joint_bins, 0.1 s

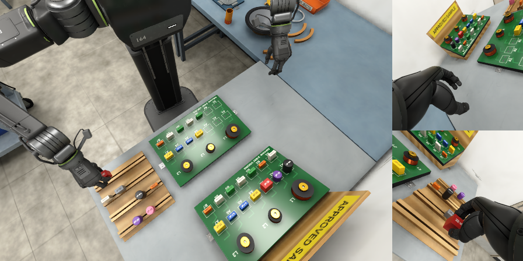R joints 93 92 -113 117 63 -38 28, 439 -393 80, 0 0 -100, 99 16 0, 18, tips 12 23 104, 20 54 106, 5 54 105, -8 33 50, -18 33 45. L joints 113 102 -118 138 67 -56 28, 382 326 153, 0 0 -100, -97 25 0, 39, tips 12 -14 105, 20 -65 106, 5 -65 105, -8 -33 56, -18 -32 50. Torso joints 742. Base. Camera 658 -136 702, -32 15 -94, 48 88 -2

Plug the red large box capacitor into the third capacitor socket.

124 118 130 137 112 118 153 10 128 128 128 128 128 128 128 128 128 128 128 128 128 128 128 128 128 128 128 128 128 128 123 128 128 128 128 128 128 128 128 128 128 128 128 128 128 128 128 128 128 128
